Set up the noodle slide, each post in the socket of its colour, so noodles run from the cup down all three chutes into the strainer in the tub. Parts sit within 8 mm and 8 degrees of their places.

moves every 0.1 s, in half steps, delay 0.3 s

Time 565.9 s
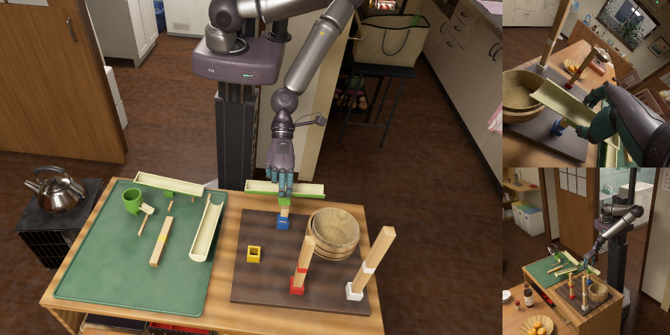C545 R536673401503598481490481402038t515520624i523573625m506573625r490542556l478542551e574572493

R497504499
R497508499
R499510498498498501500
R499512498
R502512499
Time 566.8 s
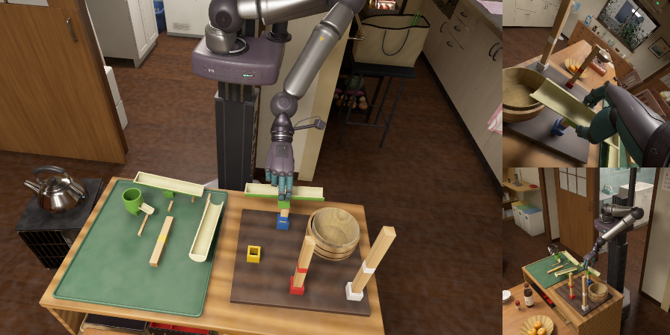C545 R536675401503598480491480402038t515520624i523573625m506573625r490542556l478542551e575576493

R508500490505500504500
R510500489512500511500
R511502488519500514500
R511502488522500519500
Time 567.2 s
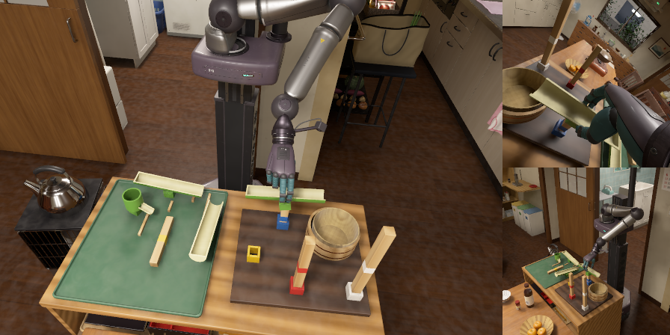C545 R537676399503598480491481402038t515520624i523573625m506573625r490542556l478542551e575576492

R509506487525500520500
R506506491521500518500
R504508495516500514500
R500508500
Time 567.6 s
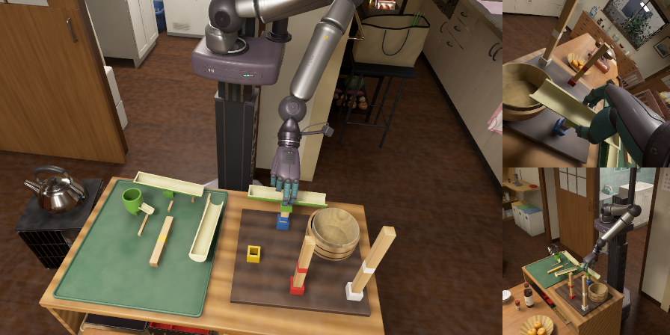C545 R538677398495599489492489401038t515520624i523573625m506573625r490542556l478542551e571568486

R499510503505500504500
R498512504
R498514504
R497514502
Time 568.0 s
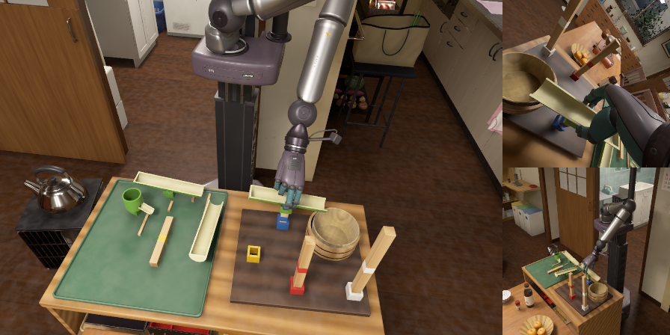C545 R539679397486599499493498400038t515520624i523573625m506573625r490542556l478542551e565560478

R497510502
hold
hold
Rt502527493i499486497m500486496r500501500
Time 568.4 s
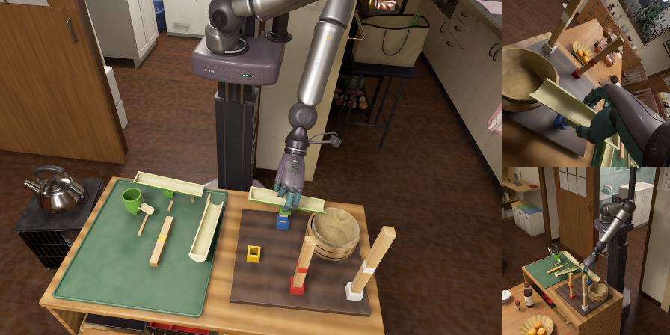C545 R539681397486599500493499400038t515520624i523573625m506573625r490542556l478542551e565561477

Rt501511498i500494499m500494498
Rt500499500i500501500m500501500r500499500
Rt500497500i500503500m500503500r500499500
Rt500496500i500505500m500505500
Rt500491500i500510500m500510500r500500503l500499503
Rt500493500i500507500m500508500r500499504
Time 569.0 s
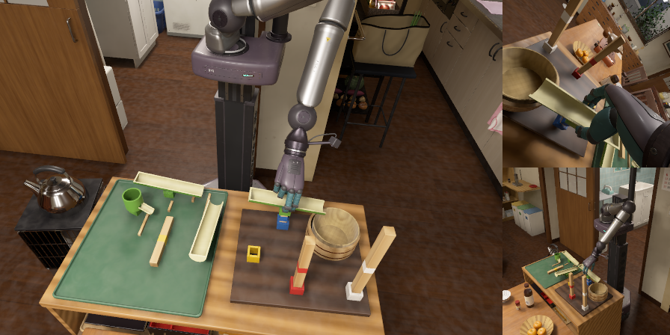C545 R539681397486599500493499400040t515518624i524574625m506574625r490543556l478542551e566562477

Rm500504500r500497505l501498506
Rt500499500r500499506
Rl500500503
Rr500501503l500500502
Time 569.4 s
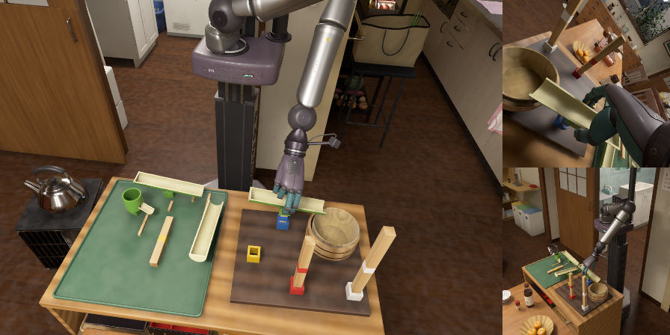C545 R539682397486599500493499400057t515511624i524583626m506583625r490541559l478541553e566562477

R497482502r500500502l500500502
R495460503500498500500
R481442500500494500500
R460438497500488500500l500499501
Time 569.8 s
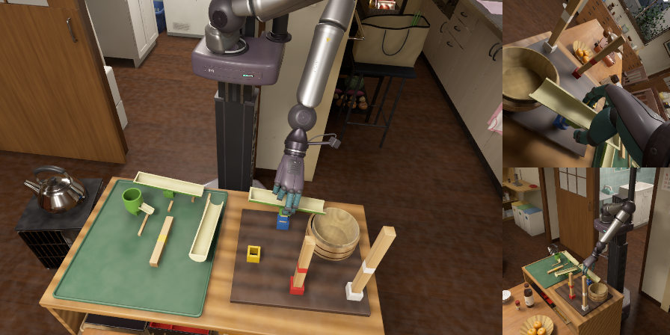C545 R539682397486599500493499400058t515510624i524583625m506583625r490540564l478540558e566562477

R428446491500476500500e472464482
R401460490500462500500e478490466
R378476488499446503500
R367486488500434504500
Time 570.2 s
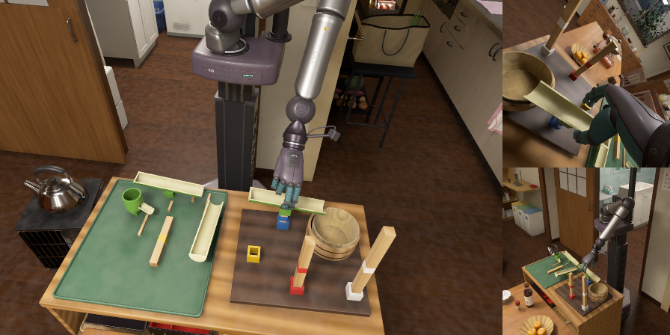C545 R536674397486599500495499400058t515510624i524583625m506583625r490540566l479539559e562555477

R359498488499428506500
R358508489499424506500e439568368
R358522489499424506500e419582359
R360532492499424506500e402588361
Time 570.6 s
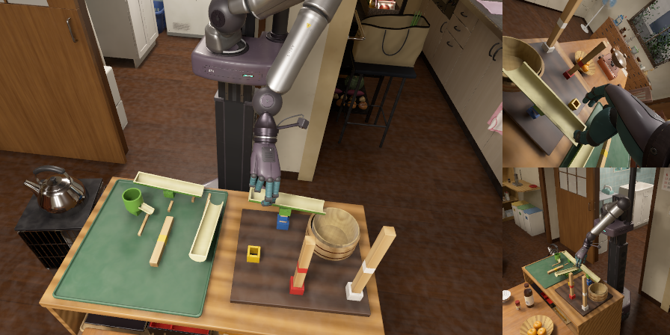C545 R518669394485599496523499403058t515510624i524583625m506583625r490540566l478539560e558556468

R361544494498424504500e384596367
R365552496497424502500e371602381
R367560497495424503500e363606398
R371566499495424503500e362608417
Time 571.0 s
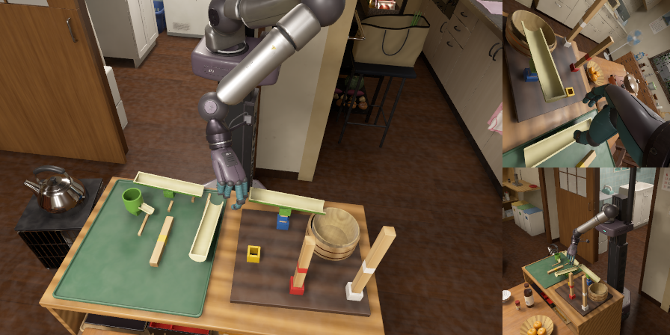C545 R495672391484598489562501421058t515510624i524583625m506583625r490540566l478539560e546568446

R376572499495428503500
R380576501496436500500
R393576500496452500500
R410574501496468500500
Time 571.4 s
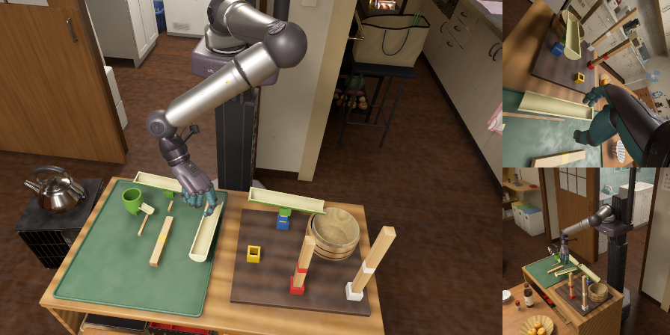C545 R473681390488597480589502455058t515510624i524583625m506583625r490540566l478539560e525585428

R436566500498482501500
R462556500498492501500
R482538502
R494520502
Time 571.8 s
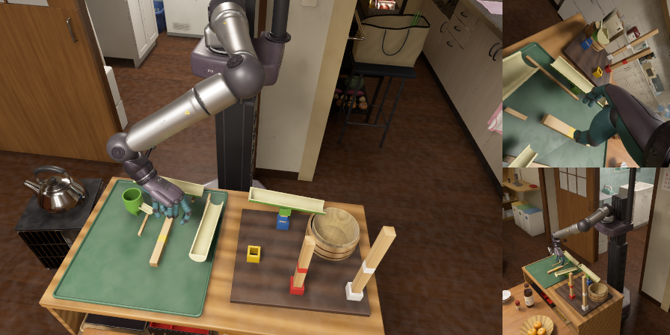C545 R454694389495597476599502485058t515510624i524583625m506583625r490540566l478539560e503600421

hold
hold
hold
Rt500506500i500495500m500495500
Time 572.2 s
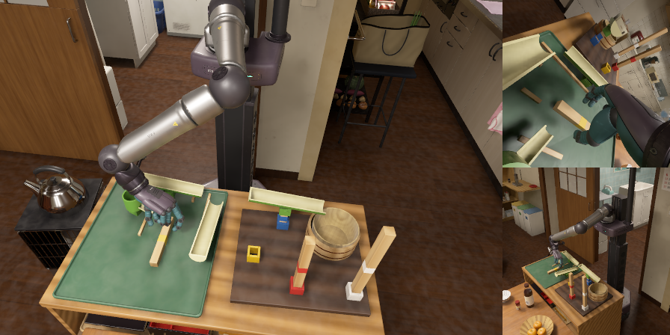C545 R450702389495597475599502489058t515510624i524583625m506583625r490540566l478539560e497606421

hold
Ri500495500m500495500
Rt500504500i500495500m500495500
Rt500504500i500495500m500495500
Rt500504500
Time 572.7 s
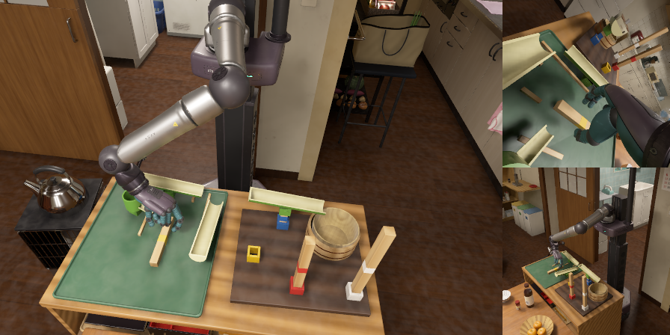C545 R450702389495597475599502488051t515514624i524580625m506580625r490540566l478539560e497606421

Rt500501500m500499500
Rt501508499i499495499m500496499r500500499l501501498
R499504503t500501500i500499500m500499500r500500501l501500500
R501514502i500501500
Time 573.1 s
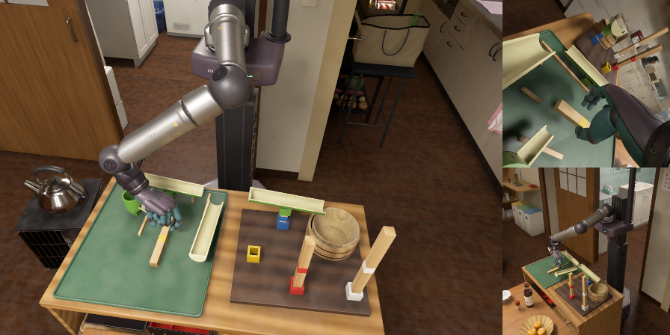C545 R450702389495597475599502488040t515519624i524574625m506574625r490540566l478539560e497606421

R501526502500498500500r500500501l500500501e495524503
R500534500t500499500i500501500m500501500e490528504
R498536501e492532505
R499532503e490524504
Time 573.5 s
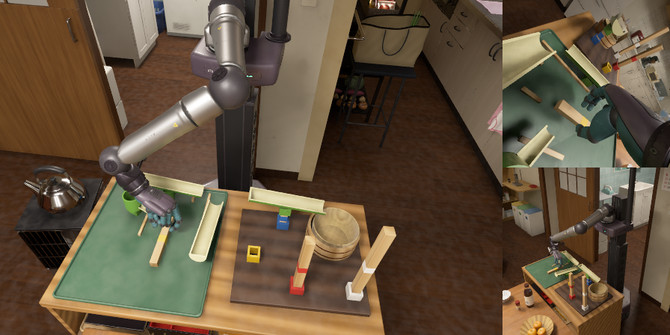C545 R450703389495597475599502488037t515521624i524573625m506572625r490540566l479539560e496607421

R499524503
hold
hold
hold
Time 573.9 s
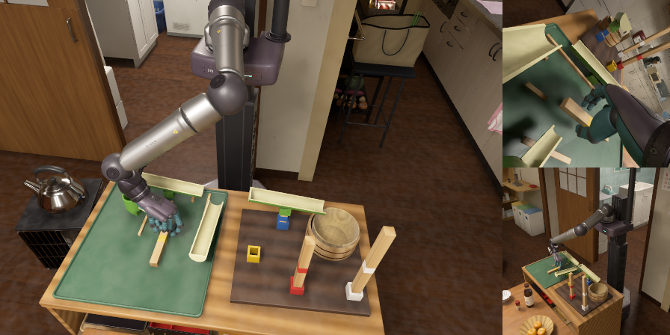C545 R450709389495597475599502489038t515520624i524573625m506573625r490540566l479539560e495611422

hold
Rt500505500i500495500m500495500
hold
Ri500495500m500495500
Rt500504500i500495500m500495500
Ri500495500m500495500
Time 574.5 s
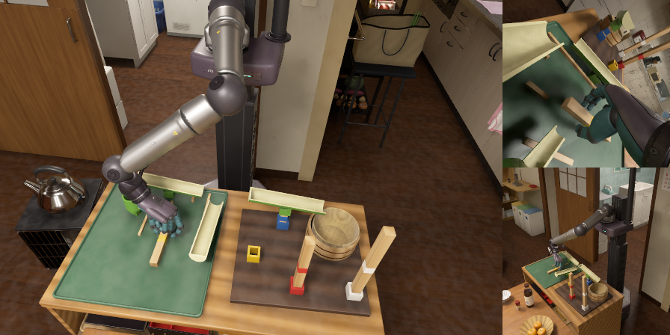C545 R450710389495597475599502489036t515521624i524572625m506572625r490540566l479539560e495612422

Rt500503500i500495500m500495500
Rt500504500i500495500m500495500
Ri500495500m500495500
Rt499500500i500499500m500499500
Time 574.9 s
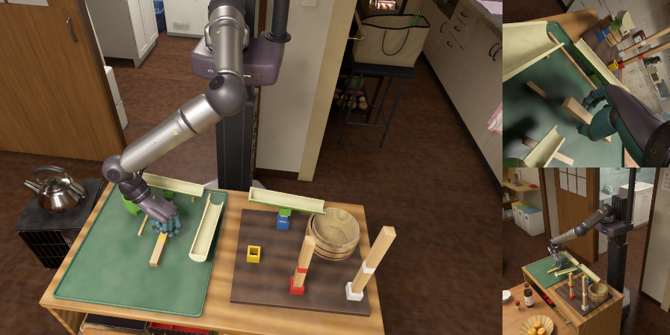C545 R450710389495597475599502489024t515527624i524565625m506565625r490540566l479539560e495612422

R499500503t501511497i499495498m500496498r500500499l500500499
Rt502524492i498490496m499490495r500500497l500500497
Rt504534486i497484494m499485492
R499490503r500500497l501500497
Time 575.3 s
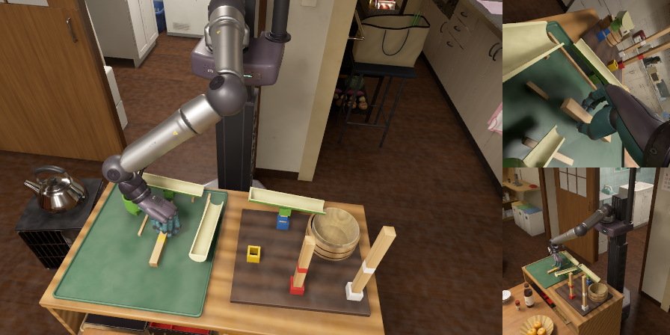C545 R450710389495597475599502489019t515527625i524562626m506562626r490540566l479539560e495612422

R501472502500502500500i498483494m499484493r500500497l501501497
R506446498503506501500
R517422494510514501500r500500497l500500498
R530408488519524500500m499484492r500500497l500500498
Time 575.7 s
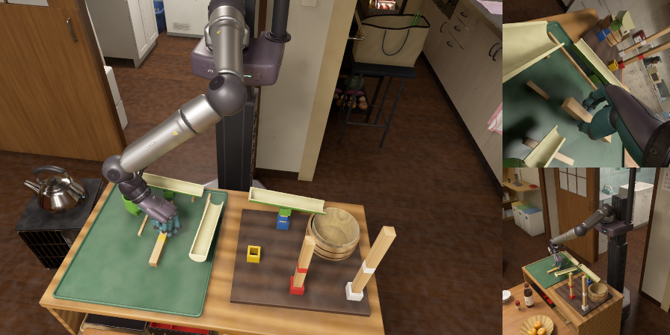C545 R450710389495597475599502489016t515530624i523561625m506561625r490540563l479539557e495612422

R546408483529538498500
R554416477537548495500r500501497l500501498e564436507
R559426477542554492500e558446508
R559432474544556491500
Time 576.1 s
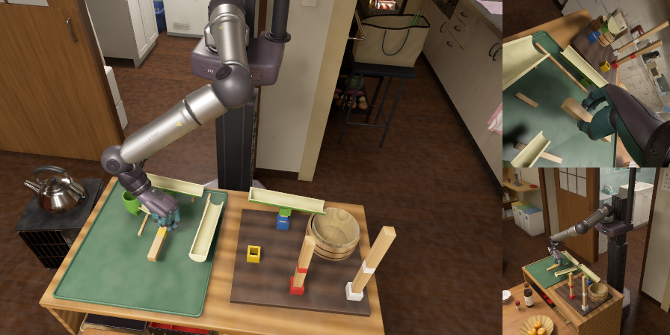C545 R452700388493598480598503483016t515530624i524561625m506561625r491540560l479540554e500604421

R559438474544558486500r499501499l500501499
R559440474541558483500
R559444474541560479500
R561448473539560475500i497483493r500502499
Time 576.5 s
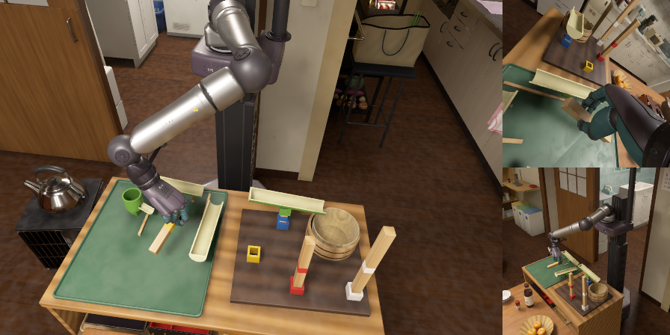C545 R461687385495600504590507456016t515530624i524561625m505561625r491541557l479541552e509594422

R562450475537558472500
R565456475534558468500
R565458475531558466500e502476503
R567464474530558464500
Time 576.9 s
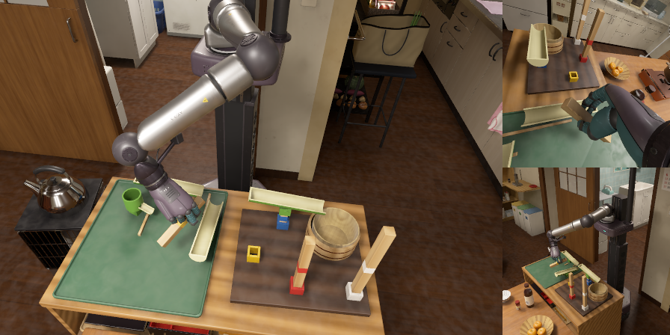C545 R472677381511596527571512431016t515530624i524561625m505561625r490542556l478542551e512587423

R568470473526558462500
R569476475524558459500
R572482475518560458500
R572486475515560457500
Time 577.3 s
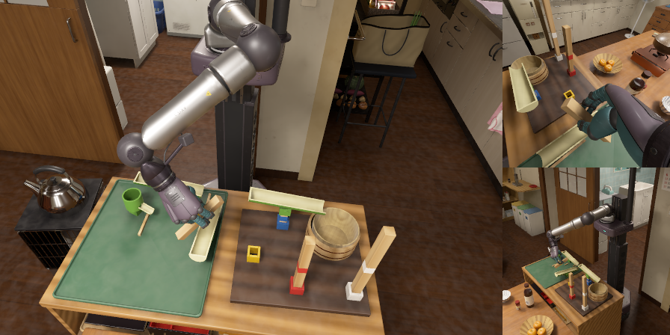C545 R484670377539585536547515413016t515530624i524561625m505561625r490543556l478542551e513582424

R575494476511558457500
R575498476506554458500e517486508
R576506478504548462500
R574514479501538468500
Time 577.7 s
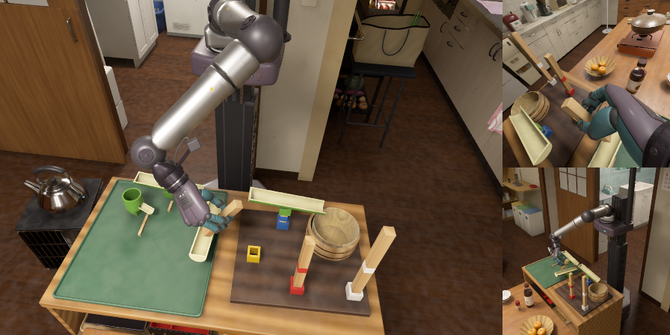C545 R498666372568568527520518404016t515530624i524561625m505561625r490543556l478542551e513577425

R565524480500528478500
R551534484500518486500
R530540491500510493500
R515538498
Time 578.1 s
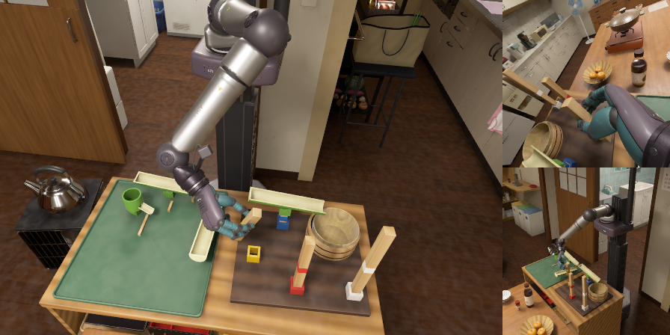C545 R511666366586550507496520402016t515530624i524561625m505561625r490543556l478542551e516575426

R503524501
hold
hold
hold
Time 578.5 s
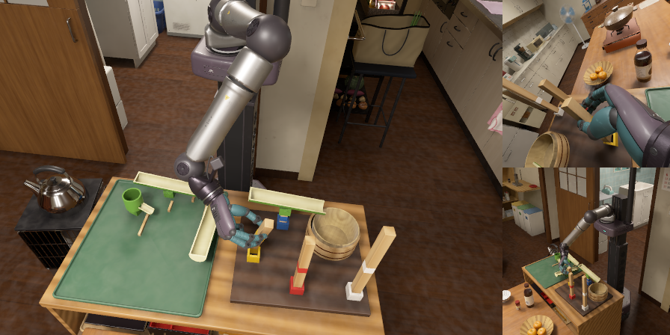C545 R518672364590544500490521403016t515530624i524561625m505561625r490543556l478542551e517579426

hold
R498502501
R498508501
R496512500e504514500
R496512500500502500500
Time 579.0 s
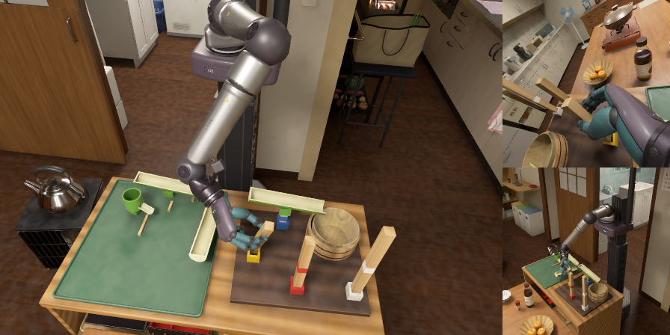C545 R519674364590544500490520403016t515530624i524561625m505561625r490543556l478542551e517580425

R497512502
R499512503
R499510503t503532487i496482493
R499506498
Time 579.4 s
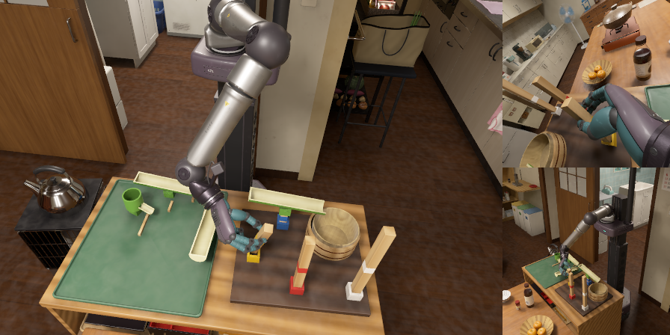C545 R518676363590544499489520403016t515530624i524561625m505561625r490543556l478542551e517582425

R502502496
R502502496496500498500
R500500500493500497500
R496500505491500494500
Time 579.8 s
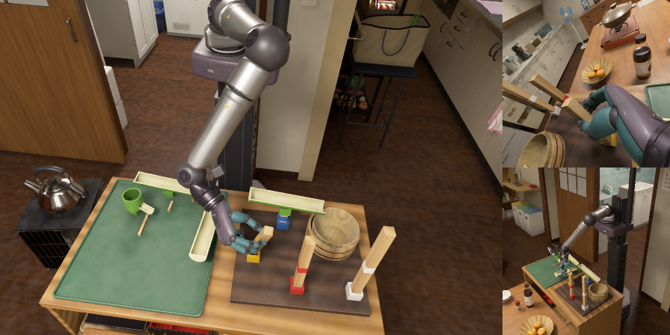C545 R518678363590544499489520403016t515530624i522561625m505561625r490543556l478542551e517583425

R492500510489500490500
R490500514488500489500
R488502515488500489500
R488502515486500490500t501532487m501485493
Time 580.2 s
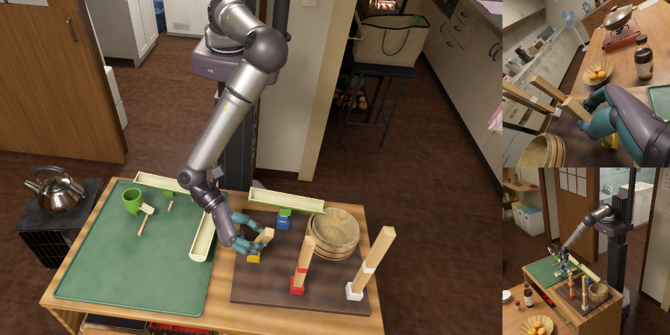C545 R519678363591542498489517402016t516530624i522561625m505560625r490543556l478542551e516584425

R488504515489500490500
R488506515489500490500
R488506515489500490500m499487494
R486508516489500490500
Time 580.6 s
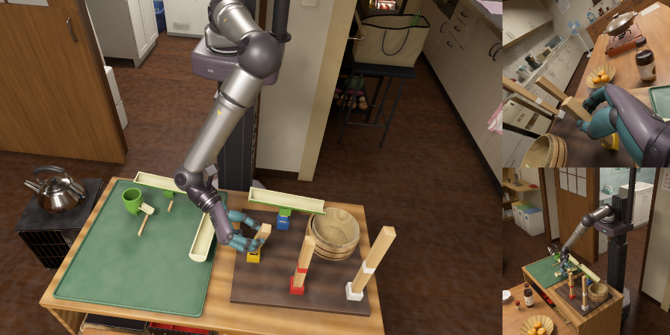C545 R517678365593536495490511401016t516530624i522561625m506560625r490543556l478542551e513587423

R486508516489500490500
R487510518490500492500t498532487
R488514515492500495500
R500498500501500502500
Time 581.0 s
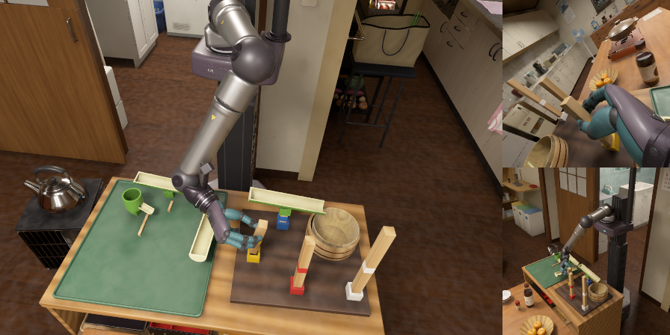C545 R516678366595531493491505401016t518530624i523561626m507560625r490543556l478542551e510590422

R504498495504500502500
hold
hold
hold
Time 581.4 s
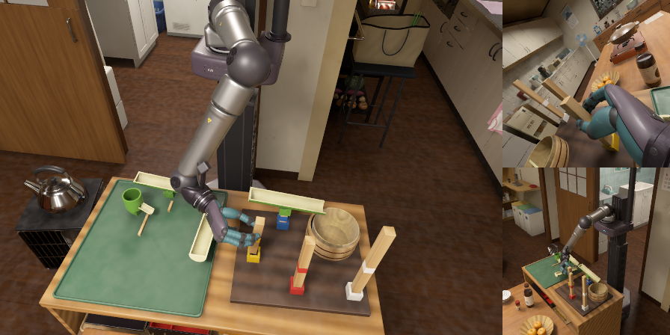C545 R515677367596528492491502400016t518530624i522561625m508560625r490543556l478542551e507592422

Rt497532486
R498498504497500499500
R498494504
R498488504
R499484503
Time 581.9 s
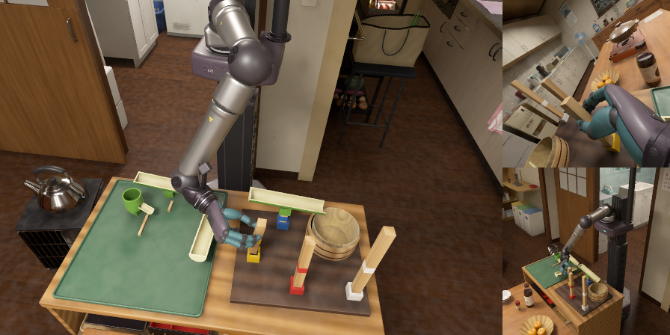C545 R515677367596528492491503400016t517530624i522561625m507560625r490543556l478542551e508591422

R502484499501500502500
R505490497505498504500t502531487i499484493m498484492
R506494491507498507500
R508498490510498508500t507530488m498481492
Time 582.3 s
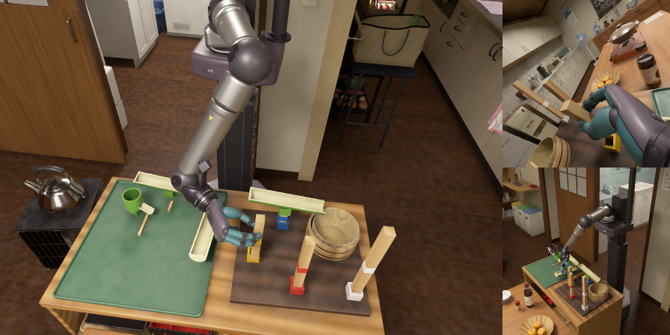C545 R515676367596528492491502400015t511531624i522560625m508563626r490543556l478542551e508590422

R508498490510498508500
R509498492511498510500t509530487i497487494m497481491
R508498490510498508500
R505502492507498507500t510531487
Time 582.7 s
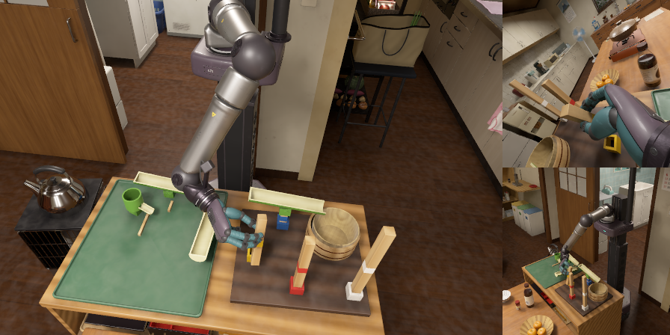C545 R517675365595532494492507401015t509531623i524558625m509563626r490543556l478542551e510588422

R501508497
R498512501
R499512503i498484494m500483492
R501510502
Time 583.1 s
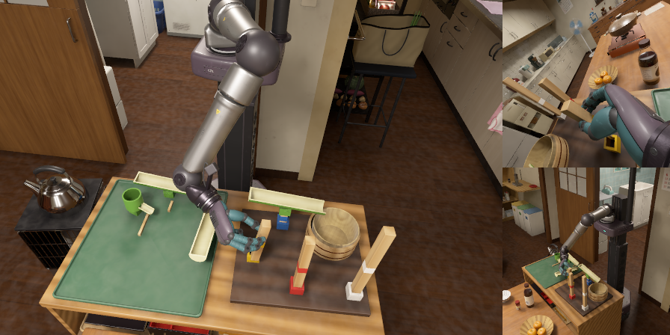C545 R518676364593537497492511401016t513530624i523560625m505562625r490543556l478542551e512586423

R503510501
R503508498499500498500
R502508499498500497500
R498508504494500494500
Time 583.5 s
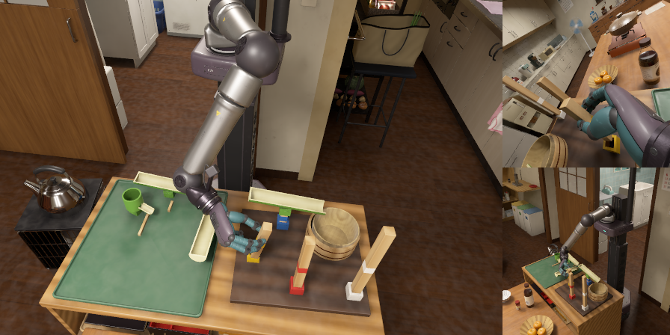C545 R518677363593537497493511401016t516530624i524561625m507561625r490543556l478542551e512587423

R493508512490500492500
R489508516489500490500e488526496
R487508518488502489500t501532487m498485493
R487508518488502489500
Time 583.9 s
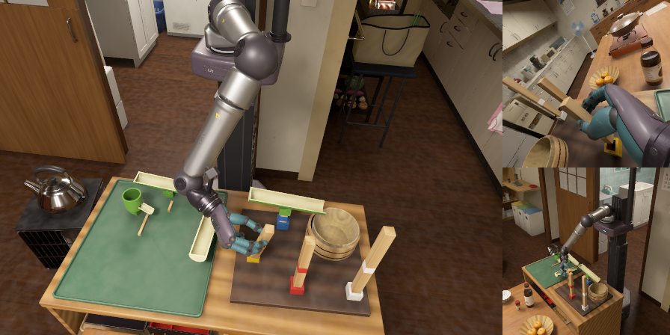C545 R519677362594535497493509401016t517530624i524561625m507560625r490543556l478542551e511588423

R489510516489500490500
R489510516489500490500
R502498499504500502500
hold
